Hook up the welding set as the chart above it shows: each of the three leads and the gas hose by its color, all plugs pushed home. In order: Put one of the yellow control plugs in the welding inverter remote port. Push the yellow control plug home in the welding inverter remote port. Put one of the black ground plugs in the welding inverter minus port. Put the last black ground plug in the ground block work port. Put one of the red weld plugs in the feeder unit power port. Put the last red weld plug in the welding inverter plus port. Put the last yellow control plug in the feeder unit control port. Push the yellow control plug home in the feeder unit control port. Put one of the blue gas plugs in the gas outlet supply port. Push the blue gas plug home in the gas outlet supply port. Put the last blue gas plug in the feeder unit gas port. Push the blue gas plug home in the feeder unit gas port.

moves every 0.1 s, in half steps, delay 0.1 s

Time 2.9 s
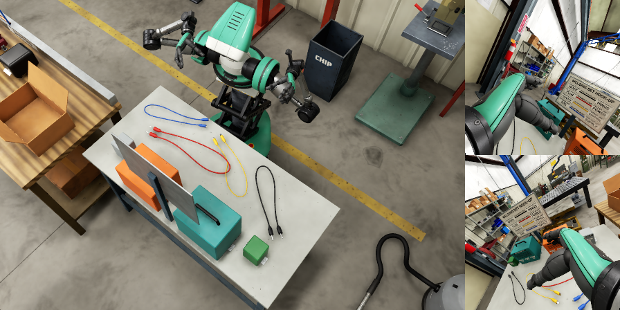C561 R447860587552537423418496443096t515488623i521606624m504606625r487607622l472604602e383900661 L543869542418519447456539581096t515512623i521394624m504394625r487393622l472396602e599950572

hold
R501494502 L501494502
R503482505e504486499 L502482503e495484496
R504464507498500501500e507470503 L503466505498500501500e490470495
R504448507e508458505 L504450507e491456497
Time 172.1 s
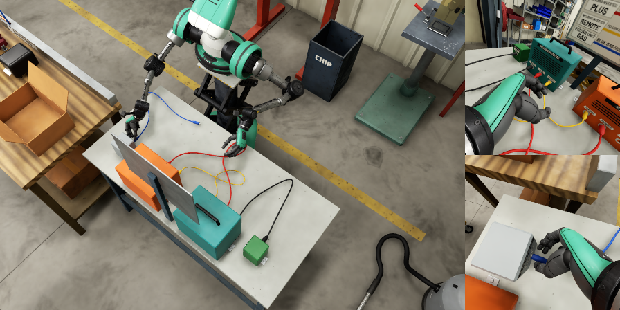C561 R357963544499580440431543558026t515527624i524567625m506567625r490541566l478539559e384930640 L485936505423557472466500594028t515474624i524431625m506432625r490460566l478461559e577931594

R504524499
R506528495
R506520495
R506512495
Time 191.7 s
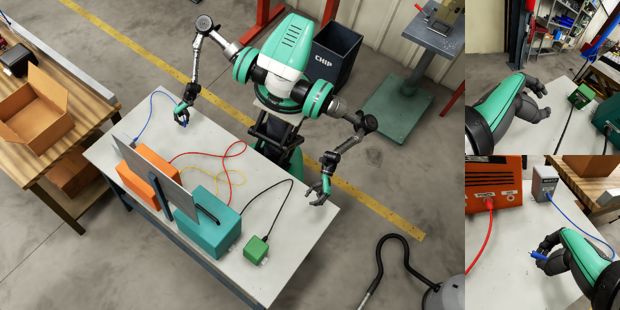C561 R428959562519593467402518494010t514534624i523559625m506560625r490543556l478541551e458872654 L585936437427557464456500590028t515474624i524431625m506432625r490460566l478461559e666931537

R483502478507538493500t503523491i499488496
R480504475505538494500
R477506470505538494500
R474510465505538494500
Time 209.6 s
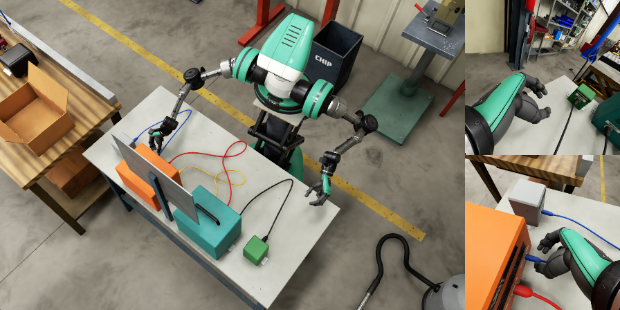C561 R393957521490586450430530565026t514526624i524567625m506568625r490540566l479539559e442920607 L585936437427557464456500590028t515474624i524431625m506432625r490460566l478461559e666931537

R557440570495492506500t500497500i500503500m500503500
R563436571492488510500t500494500i500506500m500506500
R565432572491484511500t500497500i500503500m500503500
R567432570491482511500t500493500i500507500m500507500
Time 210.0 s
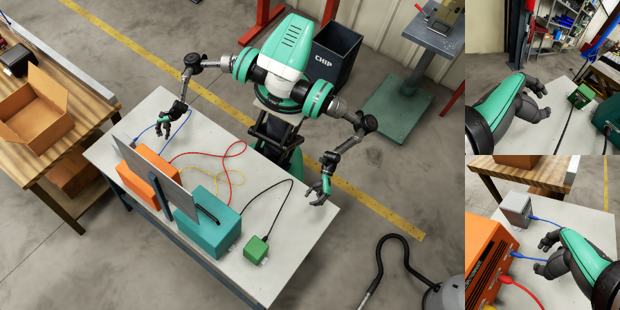C561 R405944535488583445425529559037t515521624i524573625m506573625r490540566l479539559e442911627 L585936437426557464456500590028t515474624i524431625m506432625r490460566l478461559e666931537

R569432569491482511500t500497500i500502500m500502500
R563438561492484510500t500493500i500507500m500507500e558360589
R553448553494486509500t500498500i500502500m500502500
R536462539495490506500t500493500i500507500m500506500
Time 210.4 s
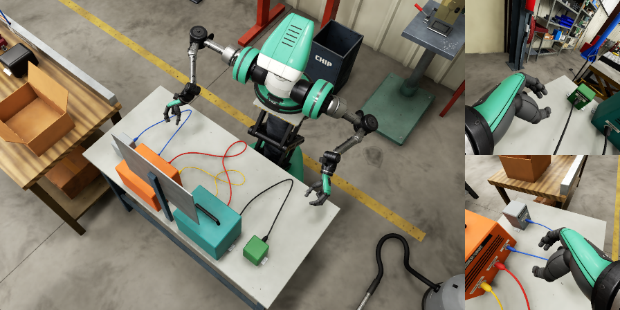C561 R418932548488579439416525549049t515515624i524579625m506579625r490540566l479539559e450884648 L585936437426557464456500590028t515474624i524431625m506432625r490460566l478461559e666931537

R521478524m500505500
R510490510498498501500m500504500
hold
hold
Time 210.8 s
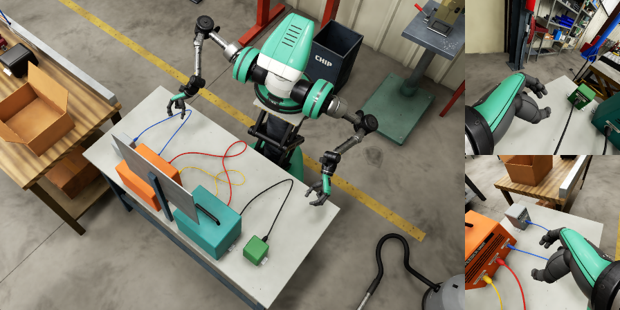C561 R422928553488577437414524545059t515510624i524584625m506584625r490540566l479539559e458874655 L585936437427557464456500590028t515474624i524431625m506432625r490460566l478461559e666931537

hold
hold
hold
hold
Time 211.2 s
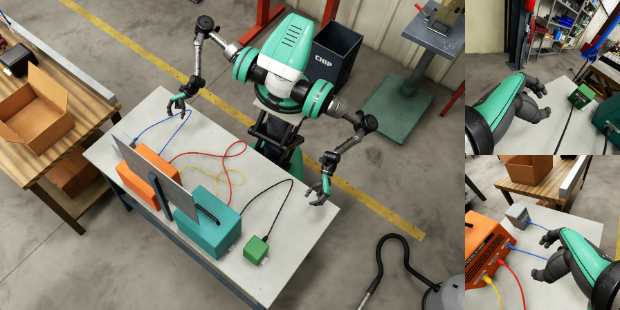C561 R422928553488577437414524545059t515510624i524584625m506584625r490540566l479539559e458874655 L585936437427557464456500590028t515474624i524431625m506432625r490460566l478461559e666931537

hold
hold
hold
hold
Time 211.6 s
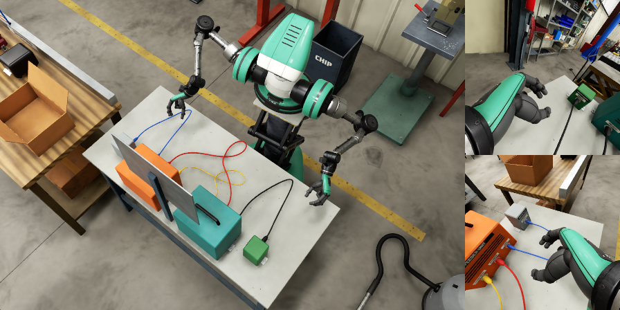C561 R422928553488577437414524545059t515510624i524584625m506584625r490540566l479539559e458874655 L585936437427557464456500590028t515474624i524431625m506432625r490460566l478461559e666931537

done
